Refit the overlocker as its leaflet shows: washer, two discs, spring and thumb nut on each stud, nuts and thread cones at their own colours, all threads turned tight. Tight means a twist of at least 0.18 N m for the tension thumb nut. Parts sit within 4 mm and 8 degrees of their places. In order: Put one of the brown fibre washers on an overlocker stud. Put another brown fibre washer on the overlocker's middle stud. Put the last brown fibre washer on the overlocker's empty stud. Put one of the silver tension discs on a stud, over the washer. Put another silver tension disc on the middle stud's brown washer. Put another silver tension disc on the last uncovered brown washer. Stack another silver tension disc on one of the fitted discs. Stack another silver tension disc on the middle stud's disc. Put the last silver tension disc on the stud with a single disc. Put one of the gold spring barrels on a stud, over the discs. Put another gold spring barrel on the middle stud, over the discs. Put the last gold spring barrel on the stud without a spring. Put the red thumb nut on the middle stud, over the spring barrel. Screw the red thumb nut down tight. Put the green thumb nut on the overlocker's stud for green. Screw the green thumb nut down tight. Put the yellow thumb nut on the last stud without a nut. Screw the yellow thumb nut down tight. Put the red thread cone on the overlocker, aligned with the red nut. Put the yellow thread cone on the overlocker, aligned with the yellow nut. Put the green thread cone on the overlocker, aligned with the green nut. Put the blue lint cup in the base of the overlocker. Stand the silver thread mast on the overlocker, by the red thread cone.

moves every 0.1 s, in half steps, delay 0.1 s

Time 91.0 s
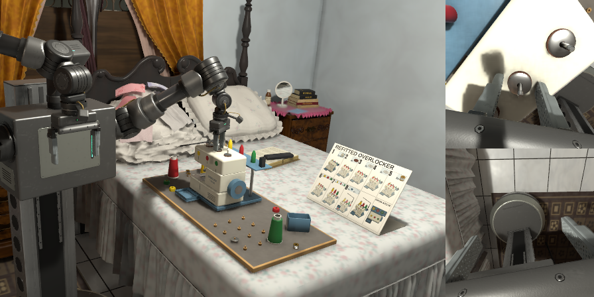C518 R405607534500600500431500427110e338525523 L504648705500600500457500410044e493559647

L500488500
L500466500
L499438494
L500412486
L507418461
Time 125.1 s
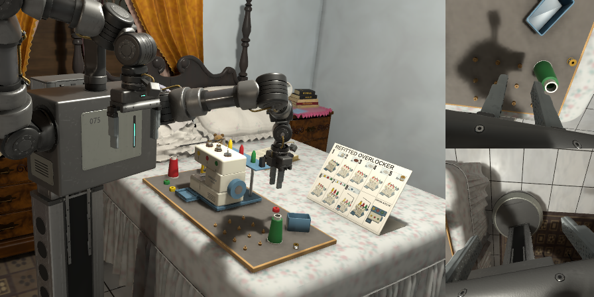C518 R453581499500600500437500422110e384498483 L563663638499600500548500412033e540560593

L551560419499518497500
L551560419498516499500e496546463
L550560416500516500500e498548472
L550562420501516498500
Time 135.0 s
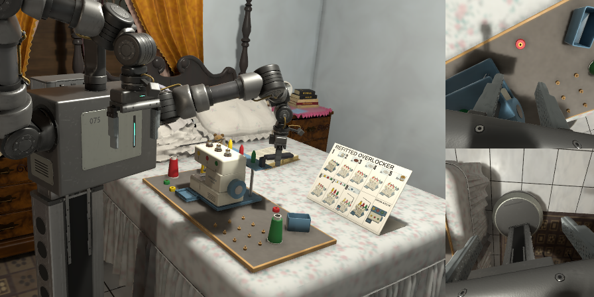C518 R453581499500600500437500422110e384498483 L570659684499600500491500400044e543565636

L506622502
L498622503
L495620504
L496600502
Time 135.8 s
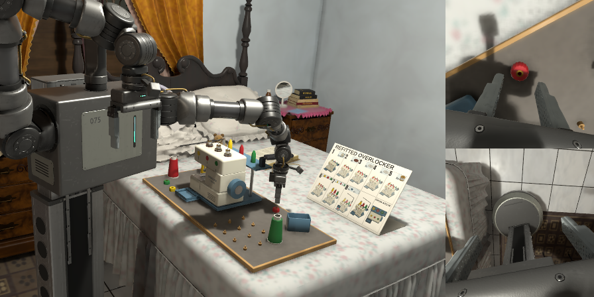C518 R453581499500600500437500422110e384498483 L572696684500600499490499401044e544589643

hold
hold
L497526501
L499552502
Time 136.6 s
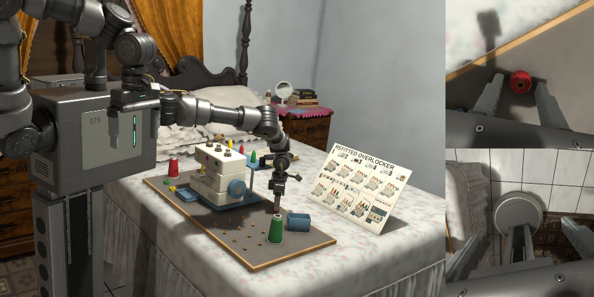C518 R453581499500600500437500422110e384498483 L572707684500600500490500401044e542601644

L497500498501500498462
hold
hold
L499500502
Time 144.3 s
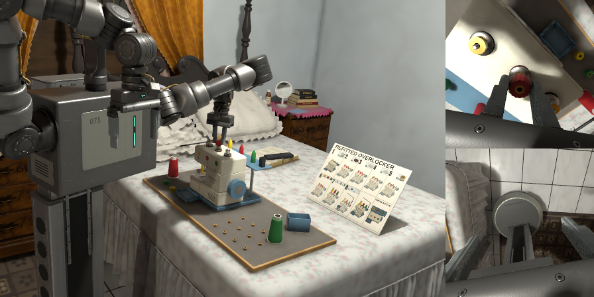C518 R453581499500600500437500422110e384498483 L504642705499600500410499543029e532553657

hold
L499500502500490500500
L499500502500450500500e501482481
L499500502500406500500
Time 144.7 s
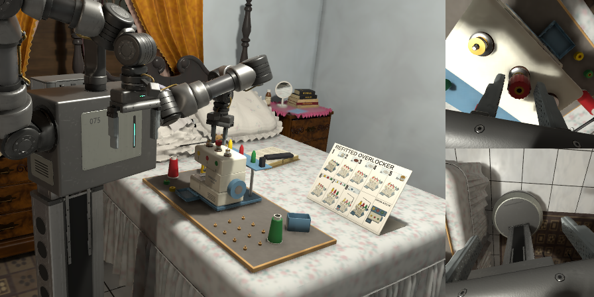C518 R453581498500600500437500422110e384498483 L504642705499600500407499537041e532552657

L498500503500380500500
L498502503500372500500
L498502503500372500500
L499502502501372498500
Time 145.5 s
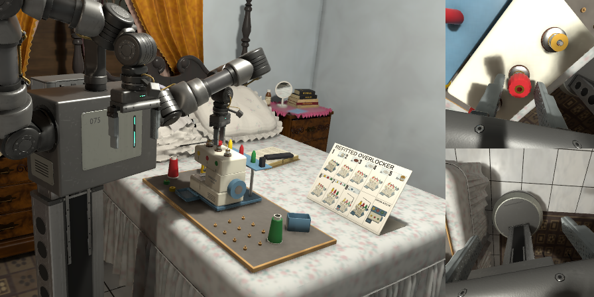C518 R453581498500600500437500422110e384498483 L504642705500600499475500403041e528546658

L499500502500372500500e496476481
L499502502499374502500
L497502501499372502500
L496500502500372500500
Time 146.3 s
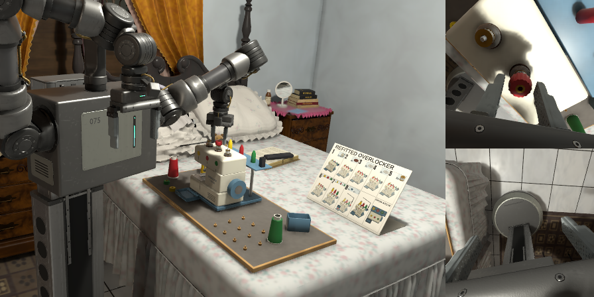C518 R453581498500600500437500422110e384498483 L504641705500600500599500485041e525541659

L499500502500372500500
L499500502500372500500
L496502502500372500500
L499502502500372500500
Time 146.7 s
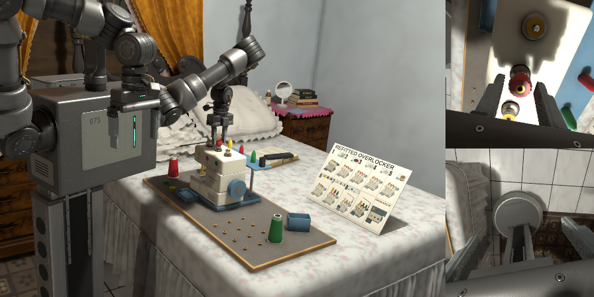C518 R453581498500600500437500422110e384498483 L504641705500600500574500567041e522537659

L499500502500372500500
L499500502499374502500
L496502502499374502500
L498502503500380500481
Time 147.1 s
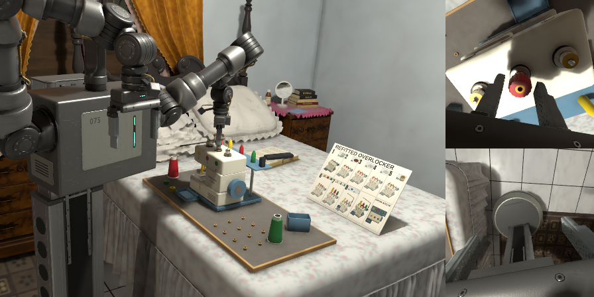C518 R453581498500600500437500422110e384498483 L504641705500600500484500599041e520534660

L498502503500420500500
hold
hold
hold
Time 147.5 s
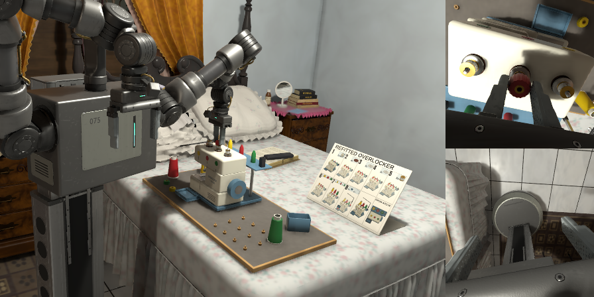C518 R453581498500600500437500422110e384498483 L504641705500600500441500581029e519533660

hold
L499500502501508498491
L499500502501548498500e507496483
L499500502500594500500
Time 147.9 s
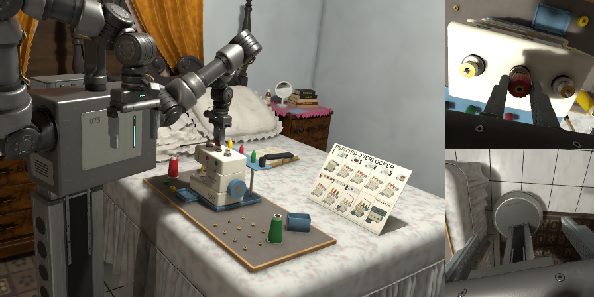C518 R453581499500600500437500422110e384498483 L504641705500600500452500588029e519533660

L499500502500618500500
L499500502500624500500
L497500501500624500500
L497500501498626499500
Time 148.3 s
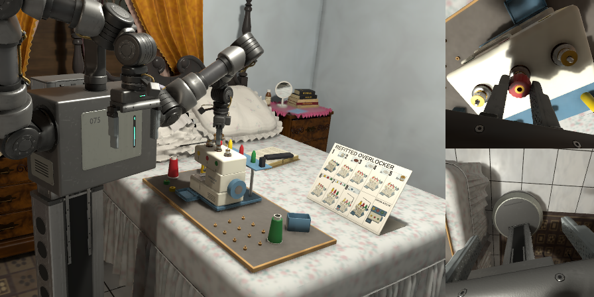C518 R453581499500600500437500422110e384498483 L504641705500600500522500598029e521535659

L497502501498628499500
L497502501500626500500
L497502501500626500500
L497502501498626499500e516506480
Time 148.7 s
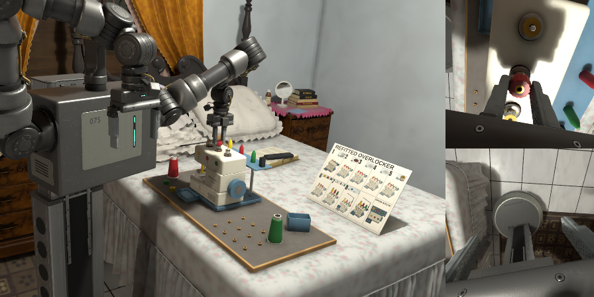C518 R453581499500600500437500422110e384498483 L504641705500600500589500545029e524539659

L497502501498624499500
L496502499500624500500
L496502499500626500500
L496502499498626499500
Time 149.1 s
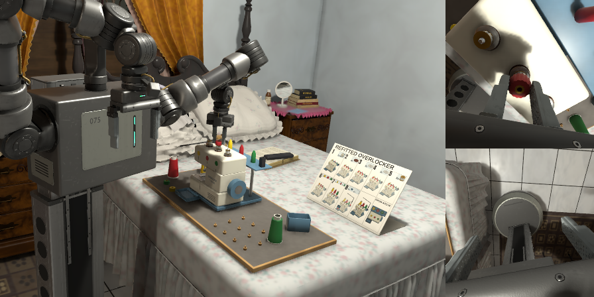C518 R453581499500600500437500422110e384498483 L504641705500600500587500451029e526542658

L496502499498626499500
L496502499500626500500
L496502499500626500500
L494502501498626499500e512506482
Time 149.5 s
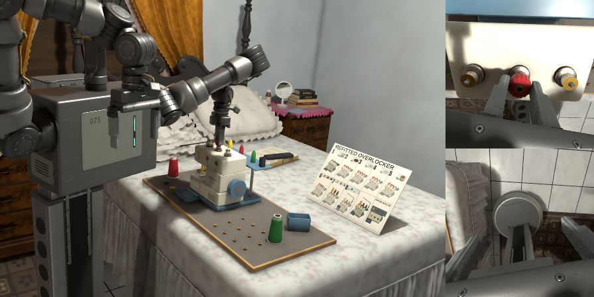C518 R453581499500600500437500422110e384498483 L504641705500600500518500402029e528546658

L494502501500626500500
L494502501500626500500
L494502501500626500500
L496502502500626500500
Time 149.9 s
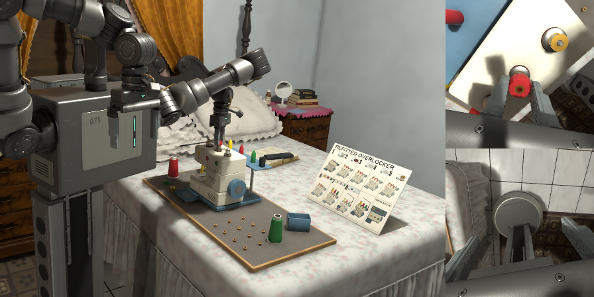C518 R453581499500600500437500422110e384498483 L504641705500600500444500417029e529547657

L496502502500624500500
L496502502500624500500
L496502502500624500500
L496502502500616500500
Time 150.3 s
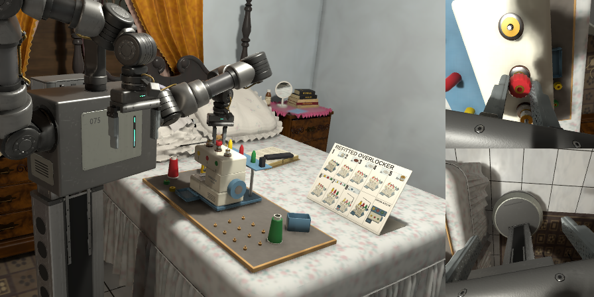C518 R453581498500600500437500422110e384498483 L504642705500600500401500489029e531551657

L496502502500578500500
L496502502500534500500
hold
hold
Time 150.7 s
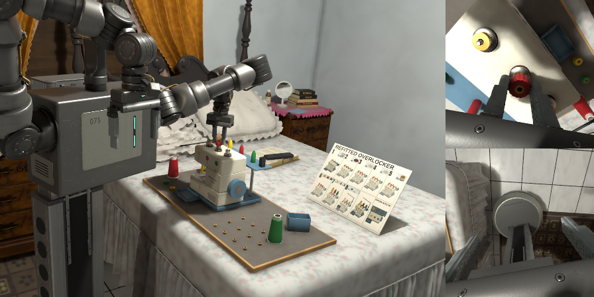C518 R453581498500600500437500422110e384498483 L504642705500600500406500534029e532553658

L496502502500500500512
hold
hold
L499500502
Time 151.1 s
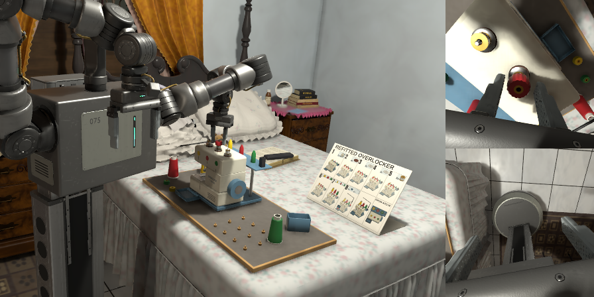C518 R453581499500600500437500422110e384498483 L504642705500600500406500534041e532553658

L499500502500490500500
L499500502500450500500e504486481
L499502502500406500500
L499502502500382500500
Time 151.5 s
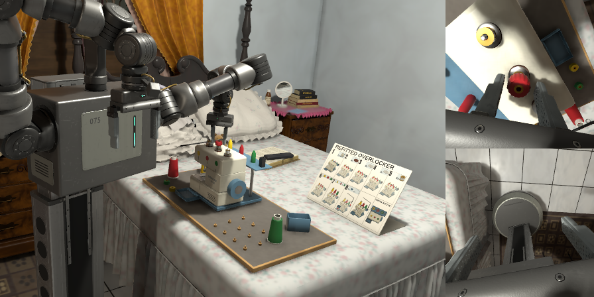C518 R453581498500600500437500422110e384498483 L504642705500600500401500512041e531552658

L499502502500376500500
L499500502500374500500
L499500502500374500500
L496500502500374500500e497476483
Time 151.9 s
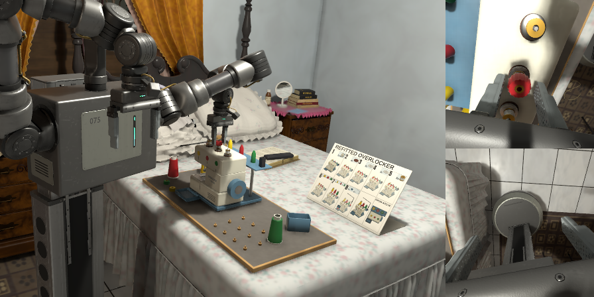C518 R453581498500600500437500422110e384498483 L504642705499600500434500425041e530549658

L496502502500374500500
L497502501500374500500
L499502502500374500500
L499500502500374500500
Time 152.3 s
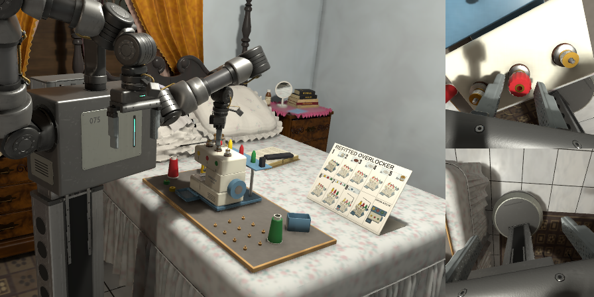C518 R453581499500600500437500422110e384498483 L504642705500600500515500401041e528545658

L499500502500374500500
L498500503500374500500
L496502502500374500500
L499502502500374500500e495478482
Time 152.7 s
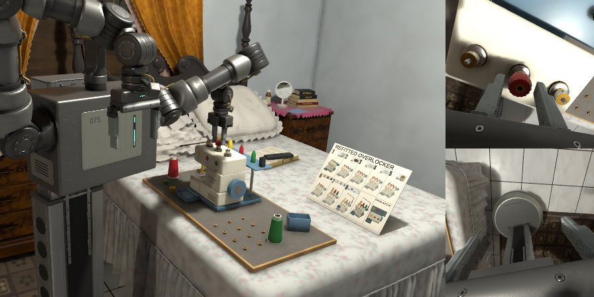C518 R453581498500600500437500422110e384498483 L504642705500600500586500448041e526543659

L499502502500374500500
L499500502500374500500
L496500502500374500500
L497502501499374502500
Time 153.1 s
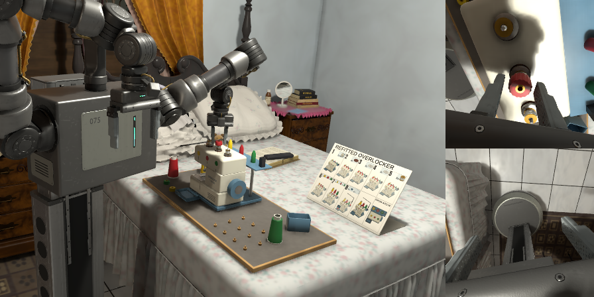C518 R453581498500600500437500422110e384498483 L504642705500600500597500522041e524540659

L499502502499376502500
L499500502500374500500
L499500502500374500500e493478485
L496502502500374500500
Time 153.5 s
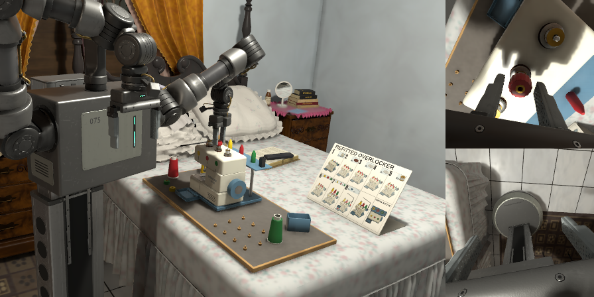C518 R453581499500600500437500422110e384498483 L504642705500600500536500593041e522536659

L498502503500374500500
L498502503500374500500
L499500502500382500481
L499500502500424500500
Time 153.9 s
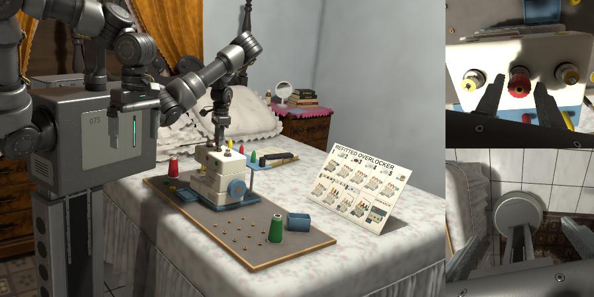C518 R453581499500600500437500422110e384498483 L504642705500600500461500592041e520534660

L497502501500468500500
hold
L499502502498508499500
L499502502498550499492
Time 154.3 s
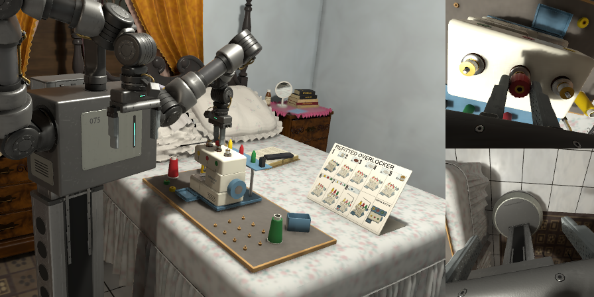C518 R453581499500600500437500422110e384498483 L504641705500600501441500581029e519533660

L499502502500594500500e512504482
L499502502500620500500
L497502501500624500500
L497502501500626500500
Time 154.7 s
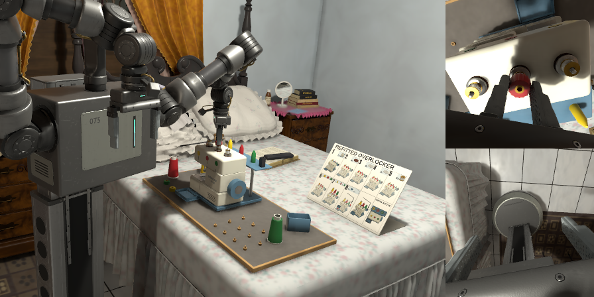C518 R453581499500600500437500422110e384498483 L504642705500600500500500600029e520534660

L497502501500626500500
L497502501500628500500
L497502501500626500500
L497502501500624500500
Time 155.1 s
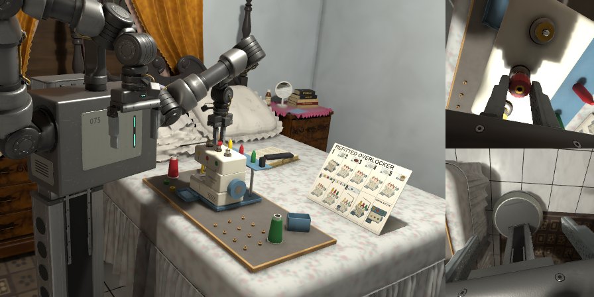C518 R453581499500600500437500422110e384498483 L504642705500600500577500564029e523538659

L497502501500626500500
L497502501500626500500
L496502499500626500500e514504480
L496502499500626500500
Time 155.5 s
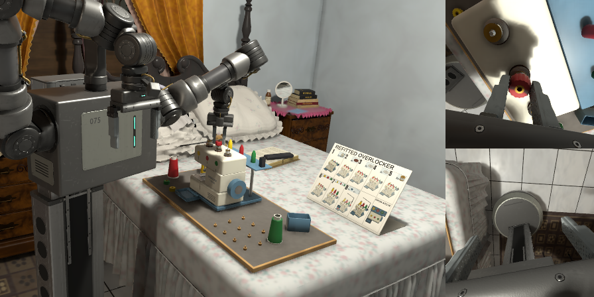C518 R453581499500600500437500422110e384498483 L504642705500600500596500472029e526541658

L496502499498626499500
L496502499498624499500
L496502499500624500500
L496502499500626500500
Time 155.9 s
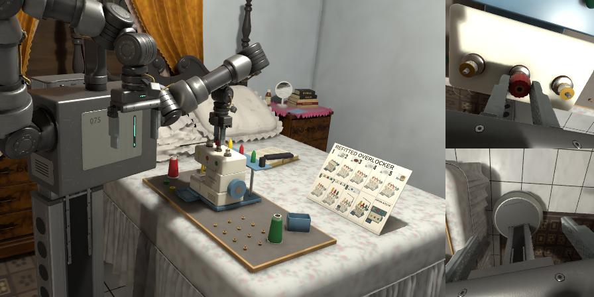C518 R453581499500600500437500422110e384498483 L504642705500600500549500413029e527543658

L496502499498624499500
L494502501498626499500
L494502501500626500500
L494502501500626500500
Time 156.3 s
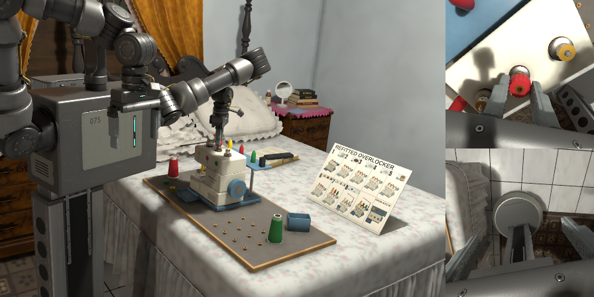C518 R453581498500600500437500422110e384498483 L504642705500600500455500411029e529548658

L496502502500626500500
L496502502500626500500
L496502502500626500500
L496502502500624500500
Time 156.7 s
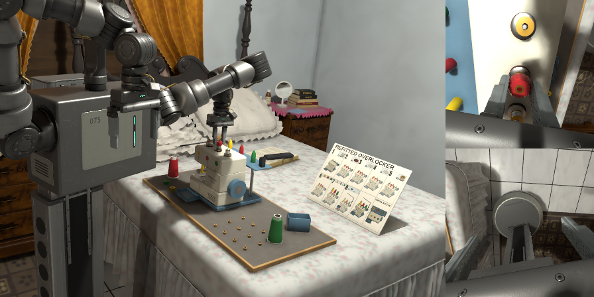C518 R453581498500600500437500422110e384498483 L504642705500600500406500467029e531550658

L496502502500616500500e511504481
L496502502500576500500
L496502502500532500500
hold
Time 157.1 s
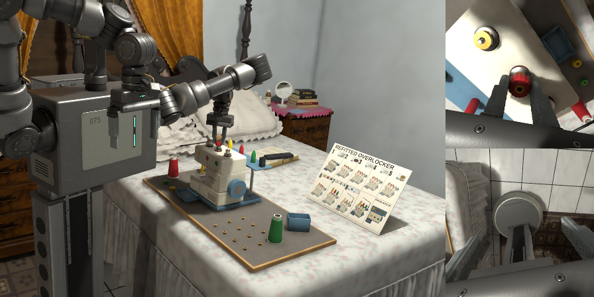C518 R453581498500600500437500422110e384498483 L504642705500600500405500532029e531552658

hold
L496502502500500500512
hold
hold
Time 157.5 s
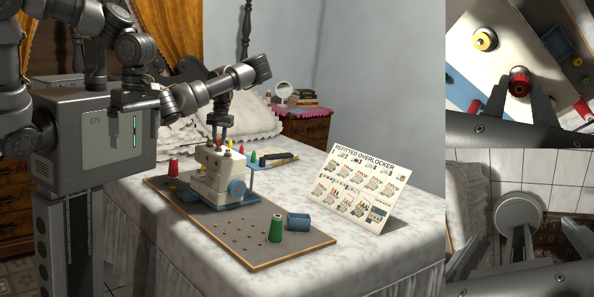C518 R453581498500600500437500422110e384498483 L504642705500600500406500533037e531552658

L499502502
L499502502500492500500
L499502502500452500500
L499500502500406500500
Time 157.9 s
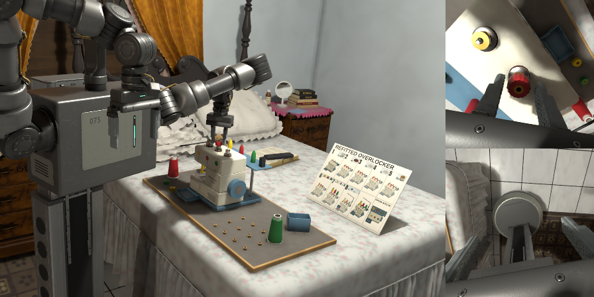C518 R453581499500600500437500422110e384498483 L504642705500600500404500528041e531552658

L499500502500382500500
L499500502500376500500
L498502503500374500500
L499502502500374500500
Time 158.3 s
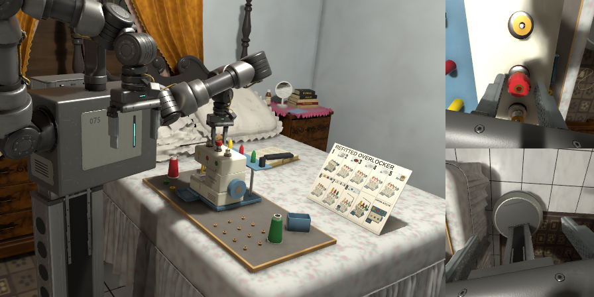C518 R453581498500600500437500422110e384498483 L504642705499600500419500441041e530549658

L496502502500374500500
L497500501500374500500e498476482
L497500501500376500500
L499500502500374500500
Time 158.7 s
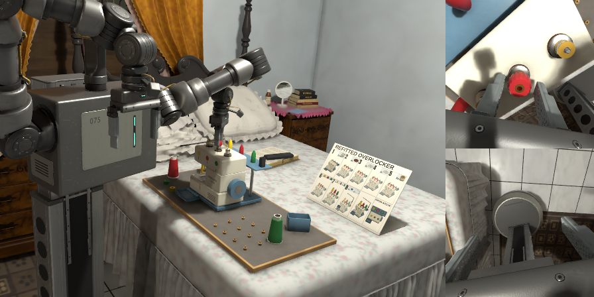C518 R453581499500600500437500422110e384498483 L504642705500600500494500400041e528546658

L499502502500374500500
L499502502500374500500
L499502502500376500500
L498500503502374501500
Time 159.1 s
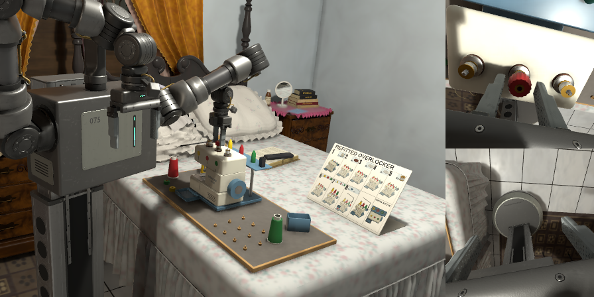C518 R453581499500600500437500422110e384498483 L504642705500600499564500423041e527544659

L496500502500374500500e495478482
L497502501500374500500
L499502502500376500500
L499500502500374500500
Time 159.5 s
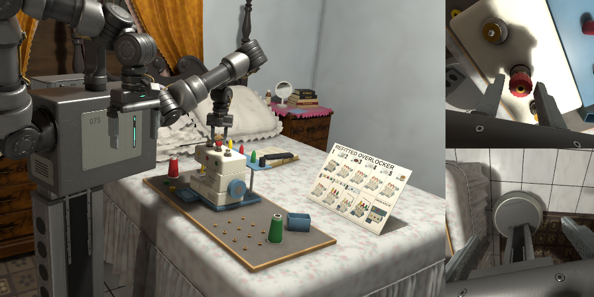C518 R453581498500600500437500422110e384498483 L504642705500600500599500511041e525540659

L498500503500374500500
L499502502500374500500
L498502503499374502500e492478487
L497502501500374500500
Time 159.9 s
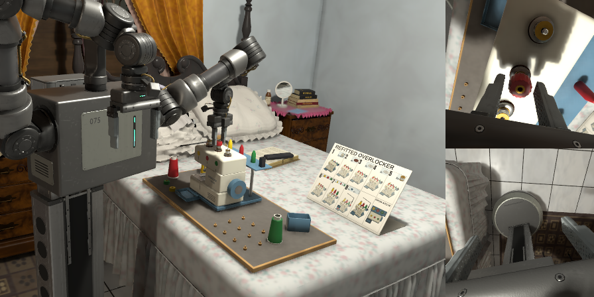C518 R453581498500600500437500422110e384498483 L504642705500600500564500577041e523538659

L496500502500374500500
L496500502500374500500
L499500502500374500500
L499502502500384500482
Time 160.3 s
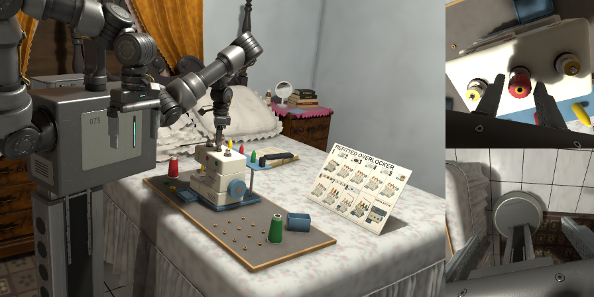C518 R453581498500600500437500422110e384498483 L504642705500600500472500596041e520534660

L499502502500422500500
hold
L498502503498494499500
hold
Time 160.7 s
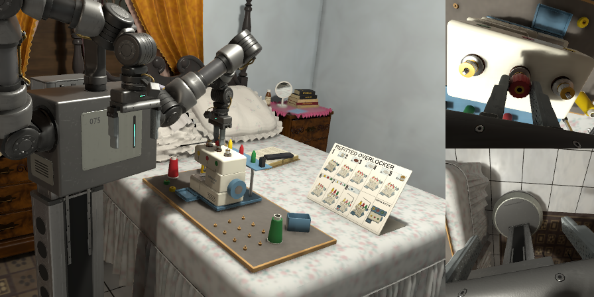C518 R453581498500600500437500422110e384498483 L504642705500600500441500581029e519533660

hold
L499502502500508500492
L499502502500548500500
L499502502498594499500
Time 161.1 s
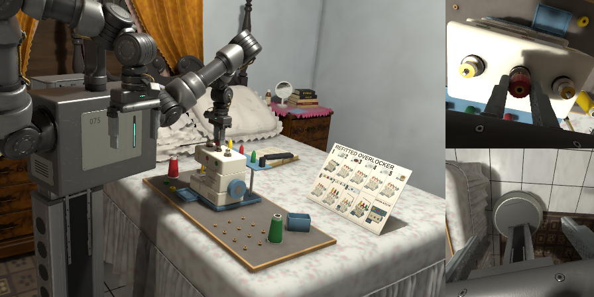C518 R453581499500600500437500422110e384498483 L504642705500600500451500587028e519534660

L499502502498620499500
L499502502500624500500e518508481
L499502502500624500500
L499502502498626499500
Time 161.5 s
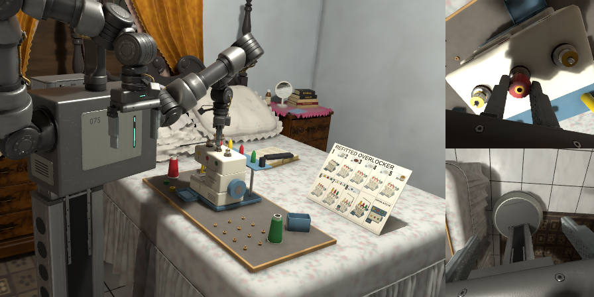C518 R453581499500600500437500422110e384498483 L504642705500600500522500598028e521536660

L497502501498626499500
L497502501500626500500
L497502501500624500500
L497502501500624500500
